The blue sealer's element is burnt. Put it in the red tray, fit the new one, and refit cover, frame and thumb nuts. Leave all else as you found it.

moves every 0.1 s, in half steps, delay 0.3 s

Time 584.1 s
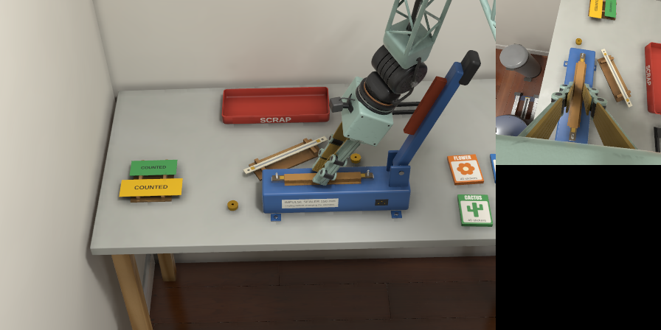C545 R527843582456590501501499600020e582656544

hold
R500488500
R500478500
R500470500
R500466503
R503462515
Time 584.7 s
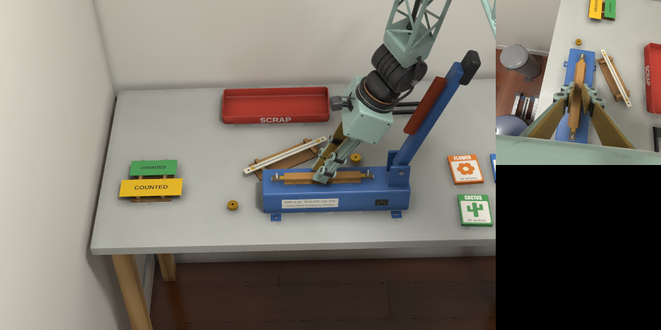C545 R527841582456590502502499600020e583655544

R508462533
R518476562
R527492586
R536508596
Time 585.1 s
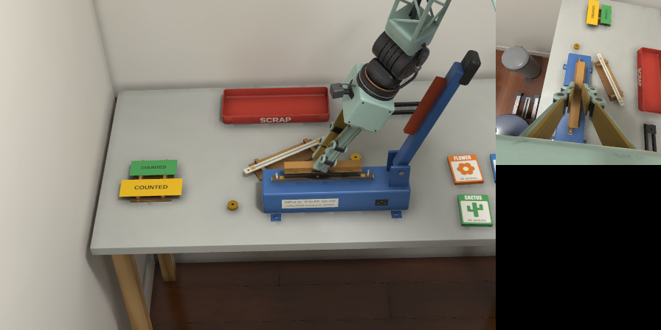C545 R527833584456590502502499600020e585650539

R542518596
R547524593
R552530587
R559534579
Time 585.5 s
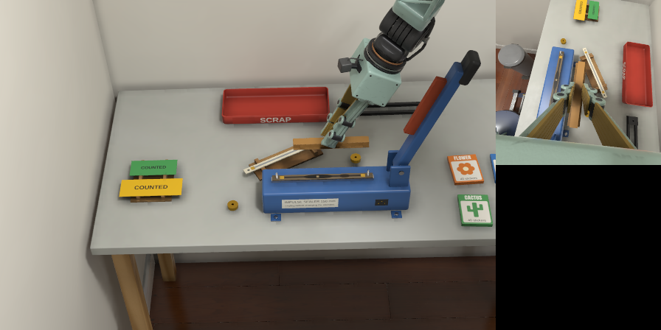C545 R534832603456590500501500600020e592653545

R564538573
R566544567
R567550560
R565556553
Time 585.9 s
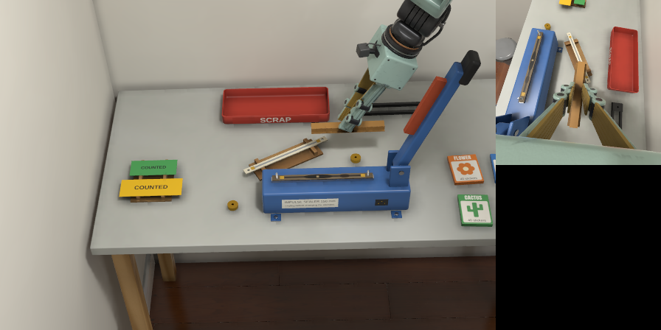C545 R546839621456590500501501600020e600663558

R560560543
R538554527
R518544513
R503532503
